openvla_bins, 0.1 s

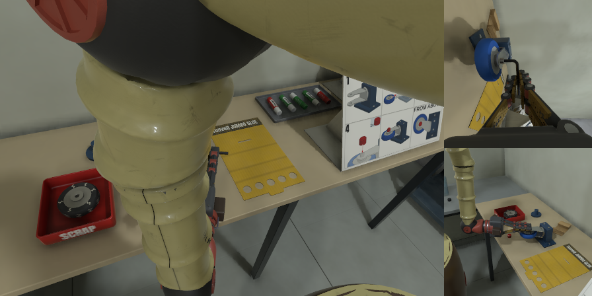R -31 17 600, 8 -68 73, 6 -73 -68, 6. Base. Camera 562, 6 -69 -72

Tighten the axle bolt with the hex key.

128 128 128 128 129 129 0 128 128 128
